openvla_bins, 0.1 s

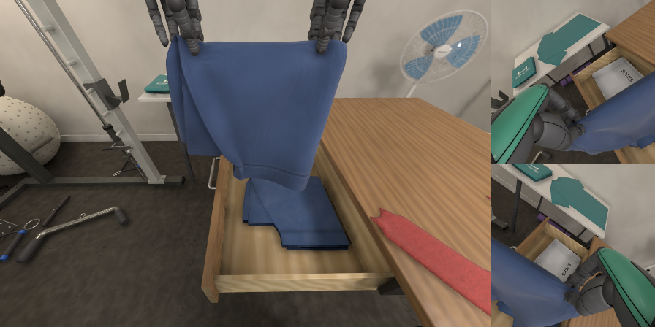R 112 -187 266, -8 75 65, -2 -65 76, 1, tips 13 35 124, 21 49 125, 5 51 127, -12 47 122, -27 49 110. L -82 -185 266, 13 75 65, -5 66 -75, 0, tips 19 -37 124, 22 -53 126, 6 -52 125, -12 -45 120, -28 -49 109. Base. Head 0 29. Camera 1208, 0 -74 -67

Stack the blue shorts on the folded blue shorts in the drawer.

132 131 125 126 128 127 0 128 128 128 128 128 128 128 128 128 128 128 128 128 128 128 132 130 125 126 128 128 0 128 128 128 128 128 128 128 128 128 128 128 128 128 128 128 128 128 128 128 128
